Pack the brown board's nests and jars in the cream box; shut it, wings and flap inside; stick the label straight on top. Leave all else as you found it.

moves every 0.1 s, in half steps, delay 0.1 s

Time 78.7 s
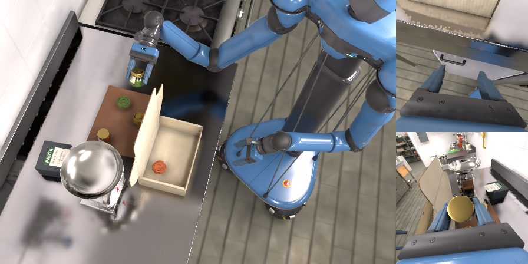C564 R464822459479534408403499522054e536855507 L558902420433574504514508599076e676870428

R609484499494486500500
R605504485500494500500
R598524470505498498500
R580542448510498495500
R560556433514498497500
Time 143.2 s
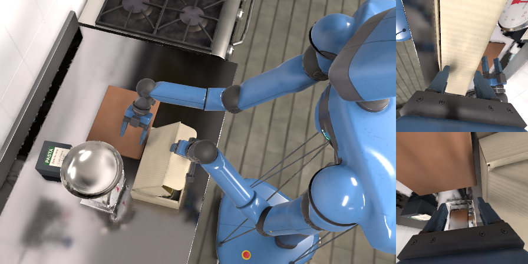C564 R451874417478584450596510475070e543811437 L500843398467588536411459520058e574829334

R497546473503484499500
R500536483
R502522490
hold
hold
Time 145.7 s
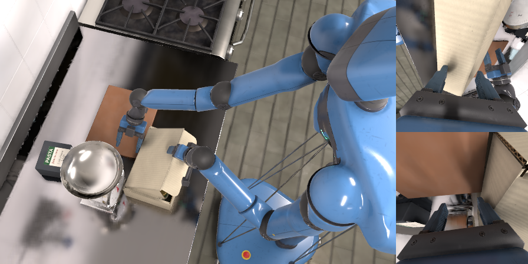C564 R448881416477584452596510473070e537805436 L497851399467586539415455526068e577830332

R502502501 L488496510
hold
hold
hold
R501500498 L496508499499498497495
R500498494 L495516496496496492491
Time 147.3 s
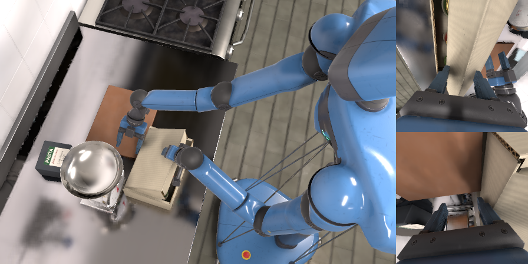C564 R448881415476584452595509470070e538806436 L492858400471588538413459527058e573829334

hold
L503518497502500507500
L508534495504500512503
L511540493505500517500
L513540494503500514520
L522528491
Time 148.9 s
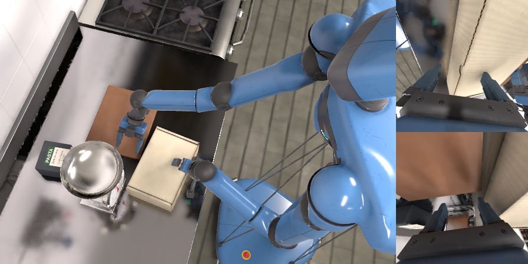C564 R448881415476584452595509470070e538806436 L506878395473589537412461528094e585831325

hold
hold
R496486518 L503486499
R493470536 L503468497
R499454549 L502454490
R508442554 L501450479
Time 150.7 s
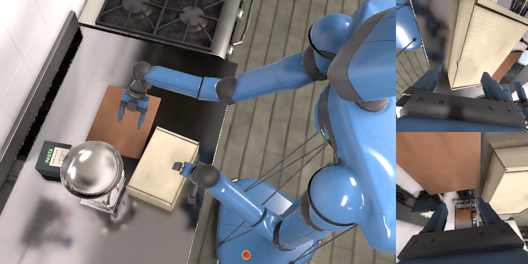C564 R450862433476584452595510470070e542809443 L507863386473589537412462528094e588831323

hold
hold
hold
R495488509494514500500 L509500493505494498500
R488474517484528498500 L519500483508488496500
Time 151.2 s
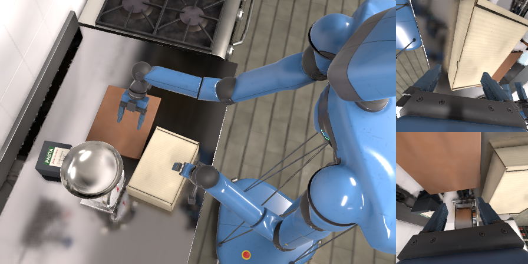C564 R449861433474584452593509465070e543809443 L507864385473589538411462526094e589831322

R481460523476540496500 L526500475511484493500
R477452528470550494500 L530500470515480493500
R473446533464556493500 L534500465516478491500
R473442535460558494500 L538500465517476487500
R470440536455558494500 L538500467517476487500
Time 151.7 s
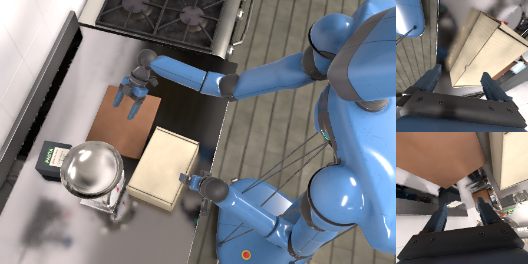C564 R443847441453569446566487426070e546811448 L516864377473585545405468503094e602830316

R470440536451554493489 L533502467517478489500
R470438536450552492500 L527502472514482490500
R470438536447550494478 L523500478512486491500
R471440534443546494500 L519500483509488493500
R471438534441542493487 L513502488506492494500
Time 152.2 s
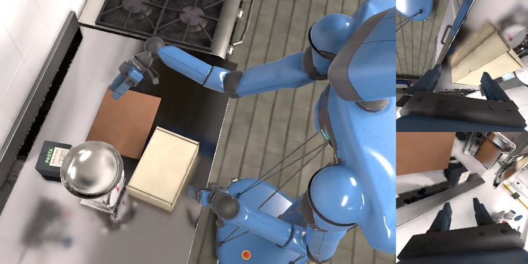C564 R434830451430546446524443421048e549812452 L523864369472582551404478483094e614827313

R472436537441538493500 L506500494
R474438537438536495500
R476440536437532497500
R479442535441526500500
R483450530449520501500
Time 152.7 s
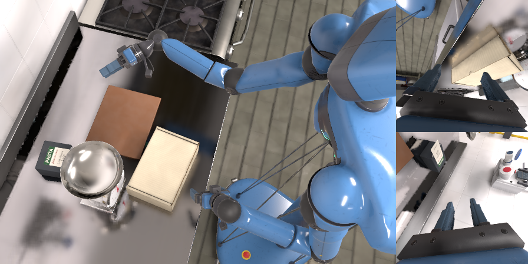C564 R427812462413516453500405467039e549811455 L524864369473581552404480482094e616827314

R487460523460514500497
R491470518468510501500
R493478512477506500500
R495488507489504500500
R499494502497502501500
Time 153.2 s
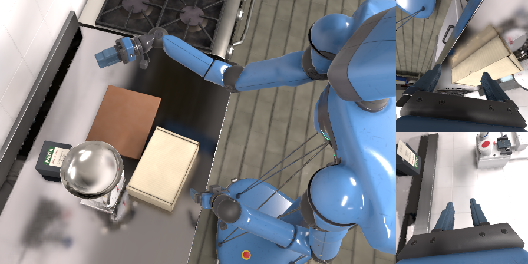C564 R425805466410506456499401489036e548810456 L524864369473581552404480482094e616827314

hold
R500500500
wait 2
B500500501
B499495508
B497487522
B495478536
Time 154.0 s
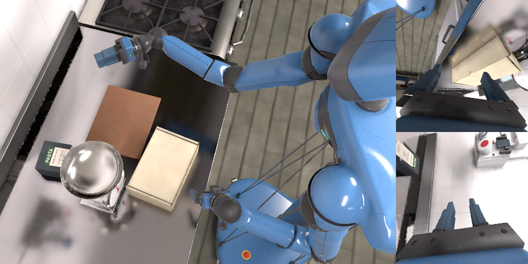C564 R423805463411506455499401489036e547810456 L525864368472581551404480480094e618827316

B493471548
B492464559
B492460566
B492458569
B492458569
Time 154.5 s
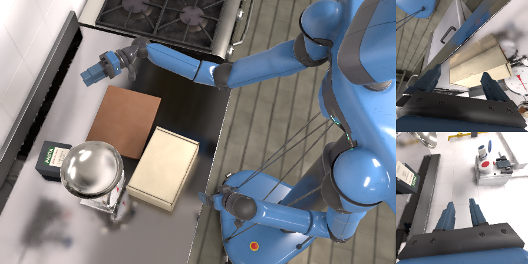C564 R414805440423505437502401489036e535810458 L533864368462581544411479460094e637827338

B493461565
B494466557
B494473547
B495480534
B497489519
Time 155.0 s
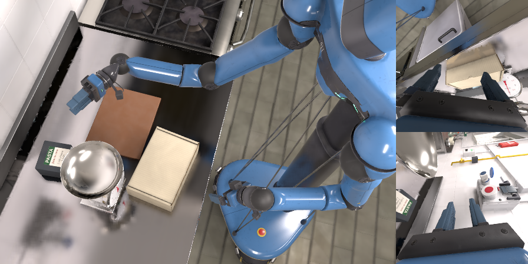C564 R408806413438505421504401490036e524810458 L541864369453581534422479441094e648827360

hold
hold
hold
hold
hold
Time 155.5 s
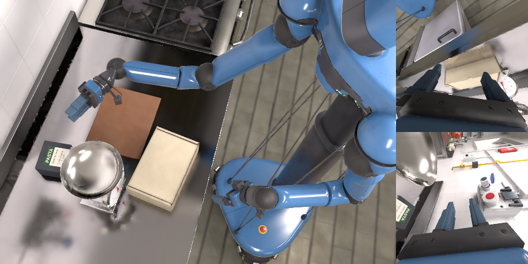C564 R409805410440506420504401490036e523810457 L542864369452581534423480440094e648827362

hold
R501500503 L501500503
R500508500e500508500 L500508500e500508500
R501518498e500518500 L501518498e500520500
R501526498e500530500 L501528498e500530500
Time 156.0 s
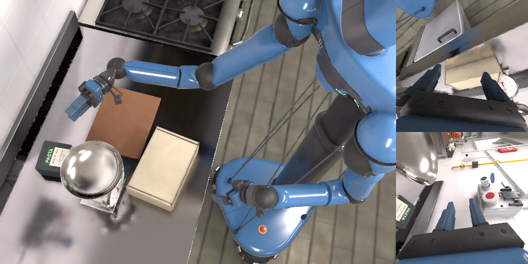C564 R409807411440506420504401490036e523812458 L542865369452581534423480440094e648829362

R501534498e500538500 L500536500e500538500
R500544500e500542500 L500542500e500542500
R499552502e500542500 L500550500e500542500
R499552502e500542500 L500552500e502540501
R500544500e500540500 L500544500e500540500
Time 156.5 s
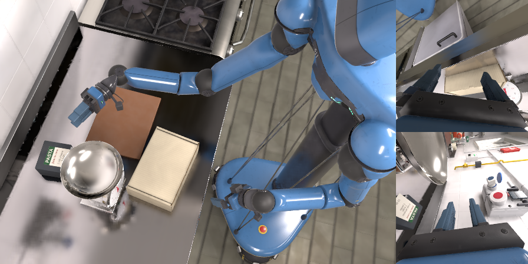C564 R408820410440506420504401490036e524823458 L542879369452581534423480440094e648840362

R501538498e500540500 L500540500e500540500
R501534498e500540500 L500536500e500540500
R500538500e500540500 L500538500e500540500
R500542500e500540500 L500540500e500540500
R499538502e500540500 L500538500e500540500
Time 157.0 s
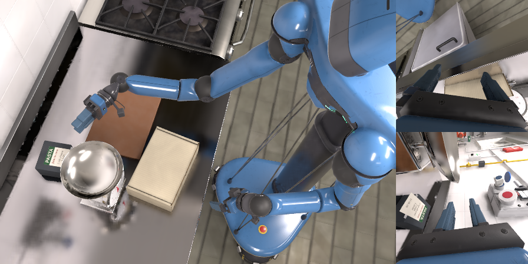C564 R408832410440506420504401490036e523835458 L542890369452581534423480440094e648851362

R502538501e500540500 L502538501e500540500
R502538501e500540500 L502538501e500540500
R500540500e500540500 L500540500e500540500
R500540500e500540500 L500540500e500540500
R500540500e500540500 L500540500e500540500
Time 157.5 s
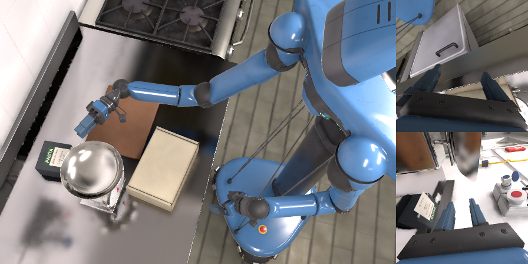C564 R409842410440506420504401490036e524846458 L542900369452581534423480440094e648862362

R500540500e500540500 L500540500e500540500
R500536500e500540500 L500538500e500540500
R500538500e500540500 L500538500e500540500
R500538500e500540500 L500538500e500540500
R500540500e500540500 L500540500e500540500
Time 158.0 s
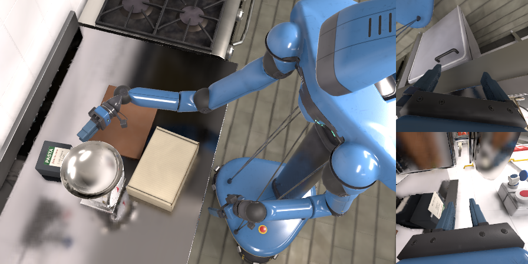C564 R408853410440506420504401490036e523857458 L542912369452581534423480440094e648874362

R500538500e500540500 L500538500e500540500
R502534501e500540500 L500534500e500540500
R502528501e500540500 L500528500e500540500
R500520500e500530500 L502520501e500530500
R500508500
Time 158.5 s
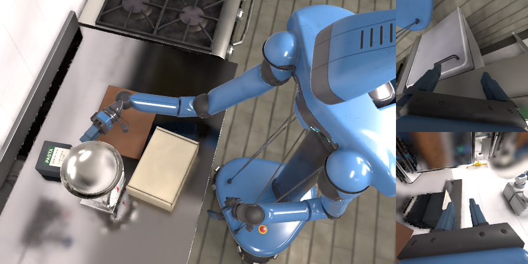C564 R409863410440506420504401490036e523868458 L542921369452581534423480440094e648884362

L500502500
hold
hold
hold
R500494506494502498500
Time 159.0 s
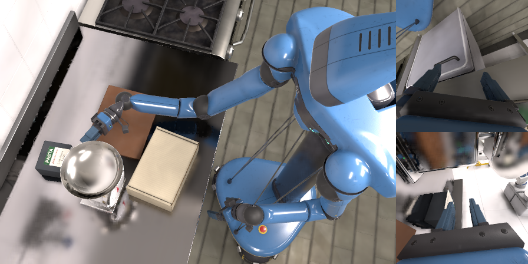C564 R409863410440506420504401490036e523868458 L542921369452581534423480440094e648884362

R499486515491502497500
R496478522489504496500
R496476522489504496500
R494490511492502497500
R492504497496500499500
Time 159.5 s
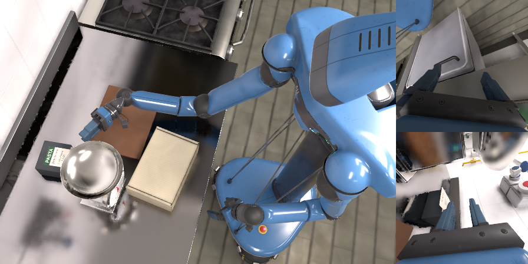C564 R408859415438500422500400499036e523868459 L542921369452581534423480440094e648884362

R494506494498500499500
hold
hold
R502500501
R500504500
R497518497
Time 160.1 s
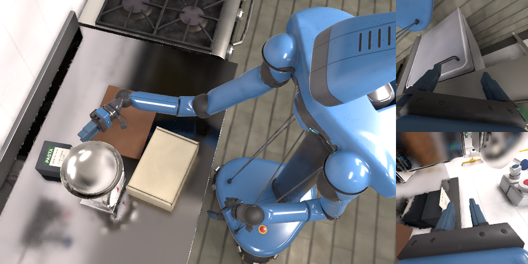C564 R407860414438500422500400500036e523867459 L542921369452581534423480440094e648884362

R495536492
R494554487
R489564483500500500497
R482552474
R475532468
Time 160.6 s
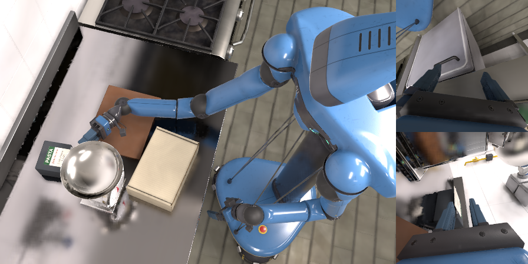C564 R404873410438500421500400500033e520864457 L542922369452581534423480440094e648884362

R474516465500502500497
R477504470
R486500484501500498500
hold
hold
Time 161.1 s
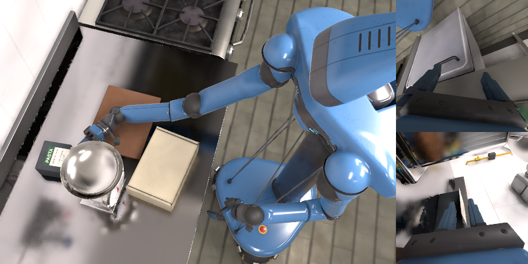C564 R399875404438500422500400500030e513858454 L542922369452581534423480440094e648884362

R502500501500500500470
hold
hold
hold
R500494500
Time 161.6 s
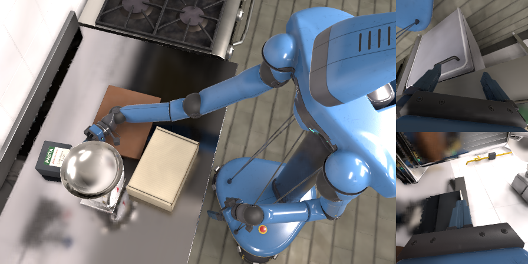C564 R399876404438500422500400500000e514858454 L542922369452581534423480440094e648884362

R504484499
R510472497
R518460498
R522452497
R525454496
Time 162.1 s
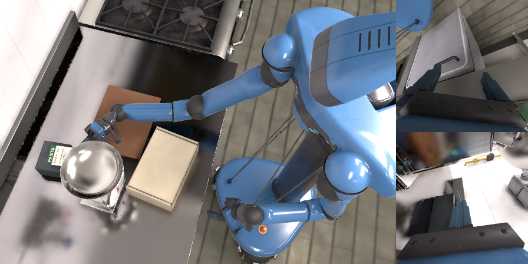C564 R402867403438500422500400500000e519863454 L542922369452581534423480440094e648884362

R520460497
R511478498
hold
R500500500
hold
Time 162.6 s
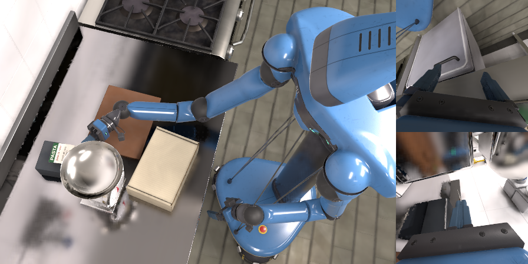C564 R405862403438500422500400500000e522866454 L542922369452581534423480440094e648884362

hold
hold
R500496517499506502500
R499496532497510503500
R499496532497510503500
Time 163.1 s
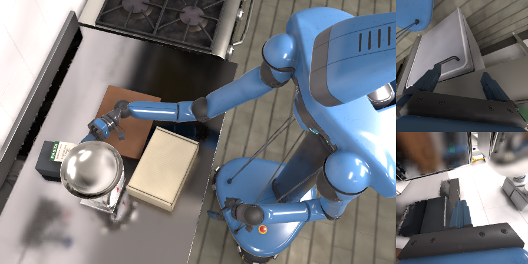C564 R405861407434498425501400502000e523867455 L542922369452581534423480440094e648884362

R499496525499508504500
R499498515499506504500
hold
hold
hold
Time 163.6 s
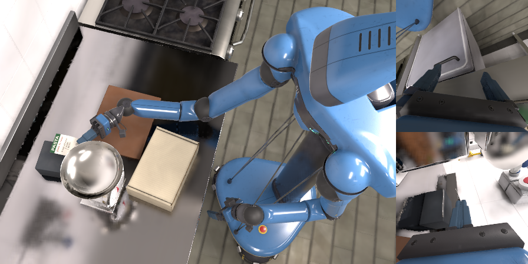C564 R405861410431496427503400502000e525869456 L542922369452581534423480440094e648884362

hold
hold
R502496501 L500496500
R500490500e500492500 L500490500e500492500
R500480500e498480499 L500480500e500480500
R500470500e500470500 L502472501e500470500
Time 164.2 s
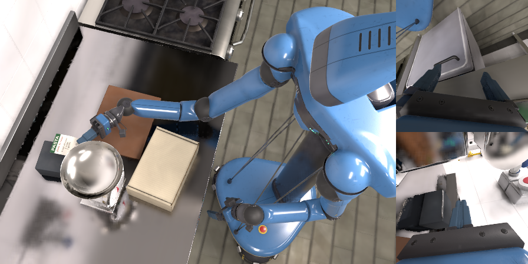C564 R405859410431496427503400502000e525867456 L542920369452581534423480440094e648882362

R502462501e500464500 L502464501e500464500
R502454501e500460500 L500454500e500460500
R500448500e498458499 L500446500e498460499
R500452500e498458499 L501452498e500460500
R500458500e500460500 L500462500e500460500
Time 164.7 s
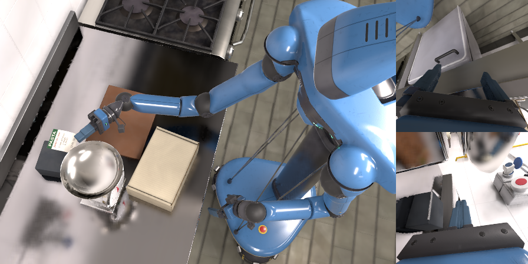C564 R405847410431496427503400502000e525856456 L542908369452581534423479440094e648871362

R500462500e500460500 L500462500e500460500
R500460500e500460500 L500460500e500460500
R502456501e500460500 L500458500e500460500
R502458501e500460500 L500460500e500460500
R500460500e500460500 L500460500e500460500
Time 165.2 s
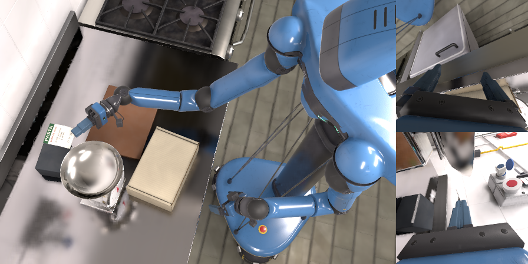C564 R405836410431496427503400502000e525844456 L542896369452581534423480440094e648860362

R500462500e498460499 L500462500e500460500
R500460500e500460500 L500460500e500460500
R500462500e500460500 L502460501e502460501
R500460500e500460500 L502460501e500460500
R500458500e500460500 L500460500e500460500
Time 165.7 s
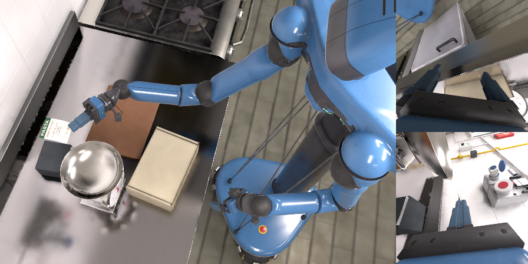C564 R405825410431496427503400502000e525833456 L542885369452581534423480440094e648849362

R500458500e500460500 L500460500e500460500
R500462500e500460500 L500460500e500460500
R502462501e500460500 L500460500e500460500
R502458501e500460500 L500458500e500460500
R500458500e500460500 L500460500e500460500
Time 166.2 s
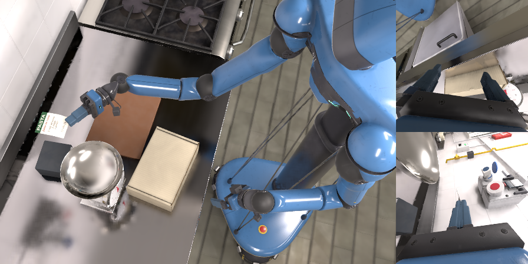C564 R405814410431496427503400502000e525822456 L542874369452581534423480440094e648838362

R500460500e498460499 L500462500e500460500
R501464498e500460500 L500464500e502460501
R501472498e500460500 L500470500e502460501
R500480500e500470500 L502480501e502470501
Le502486501
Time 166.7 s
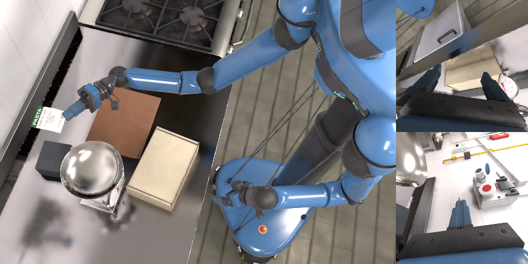C564 R405804410431496427503400502000e525812456 L542865369452581534423480440094e648827362

hold
hold
hold
R522506504499500497500 L480496503501506498500
R543516509500502494500 L457496506501510496500
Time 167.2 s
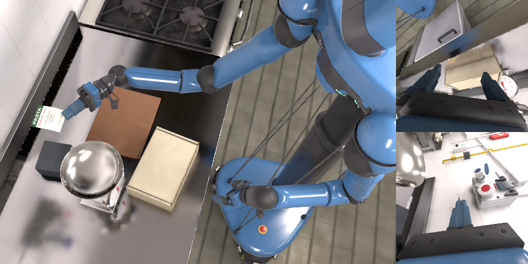C564 R405804410431496427503400502000e527813456 L541864369453581534422480440094e646828361

R561526514501504492500 L439498510502516494500
R576530515498506493500 L425498513505520493500
R586538516497506490500 L414496514505520493500
R591540514497504490500 L410494512505520493488
R595540513499504491500 L419496511503516492500
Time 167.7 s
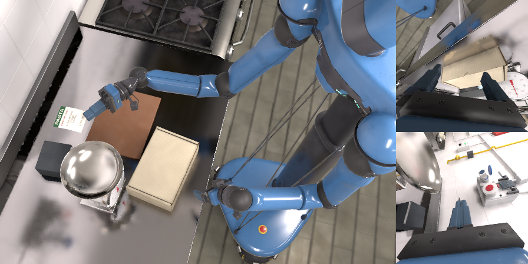C564 R428814414428502431494400504000e549825457 L519864373465582545411487455094e617831357

R597540509499504491500 L433496510503514492470
R596540505497504490500 L444496507502510494500
R596542499498504489500 L449496507501508496466
R594544492497502490500 L453496506503508497500
R591546484497502490500 L452496504503508497477
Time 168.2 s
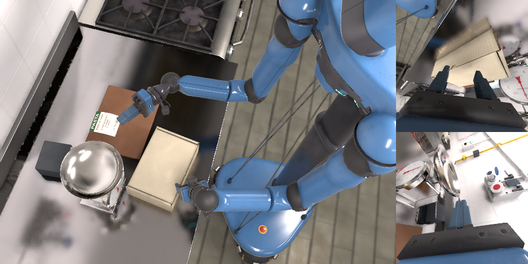C564 R452824415425508434485401505000e578831458 L504863375474583550407493464046e595828354

R590548475497502490500 L450498503501508496500
R587548470497502490500 L451496506501508496478
R583548464497502490500 L450494508501508498500
R582548462497502490500 L450494508501508498486
R581548459495500490500 L444492507503508497500
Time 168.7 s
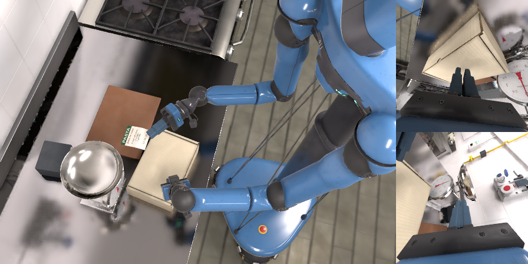C564 R476838407425513436476403508000e601829463 L490862377481583553404497472001e578821353

R574546459495500490500 L438492507503508497500
R562540463496502492500 L438492507501508498500
R549534471498500495500 L444492507501508498500
R535530481498500495500 L456492505501506498500
R521524488 L467494503500504500500
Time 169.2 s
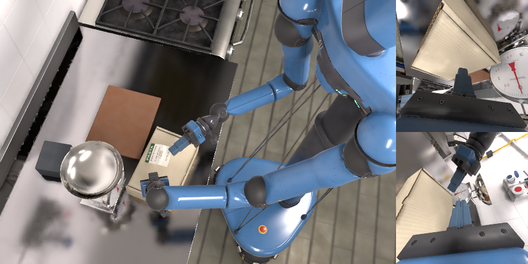C564 R494850398425517436469406512000e608826472 L474861379488582556402500480000e559807352

R511514493 L482496502
hold
hold
hold
hold
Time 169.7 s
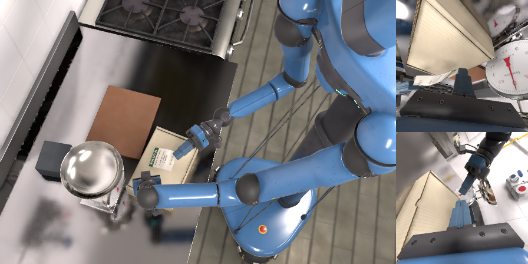C564 R496852396425517436468406512000e608826473 L470860379489582556402500481000e556805352

hold
hold
L498500499
hold
L501498498
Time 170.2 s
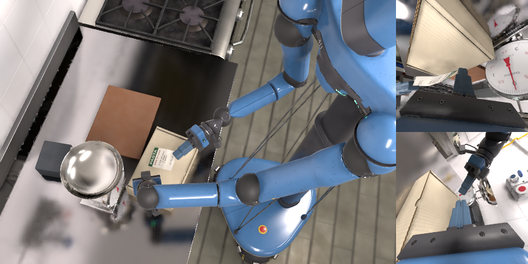C564 R496852396425517436468406512000e608826473 L470860379489582556402500481000e556805352

R500500500
hold
R497508501 L500500511
R493526502 L502502529
R491538501 L504502548
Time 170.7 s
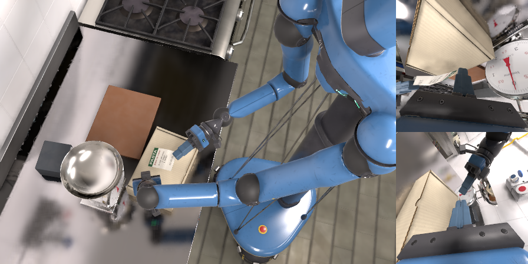C564 R495854396425517436468406512000e607827472 L470860381489582556402500481000e556805354

R491540501 L505504563
R494530504 L505508574500502500500
L508514584
L509528569
L512548538
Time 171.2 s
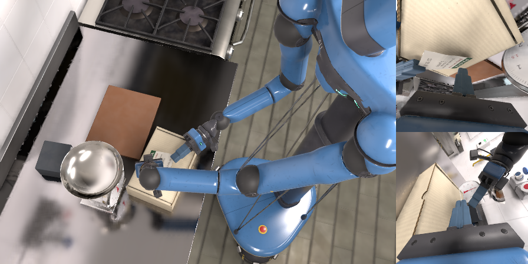C564 R494861397425517436468406512000e605827470 L472863400490582556402500482000e557806362

R501500498 L510548514
L505532504502500501500
L500518500
R501496496499500502500
hold
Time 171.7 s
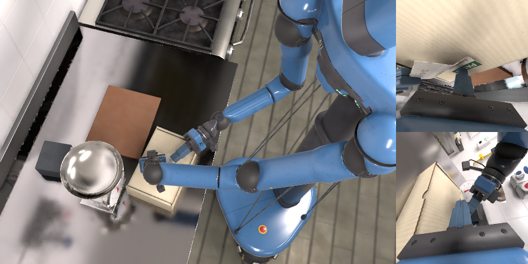C564 R493862397425518437467406512000e605827470 L473871403490581557402500482000e557805363

R501492498499498502500
hold
hold
hold
R501492498499498502512
